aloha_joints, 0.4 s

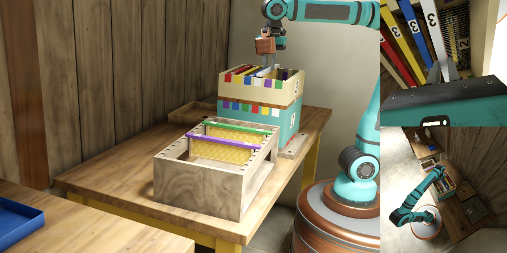R joints -8 -15 104 0 91 -60, 492 59 318, 0 0 -100, -93 38 0, 19. Camera 674 1708 609, 7 -94 -32, -100 -9 3
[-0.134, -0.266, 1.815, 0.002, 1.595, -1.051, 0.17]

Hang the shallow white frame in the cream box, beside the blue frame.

[-0.132, -0.268, 1.825, 0.002, 1.586, -1.052, 0.00]
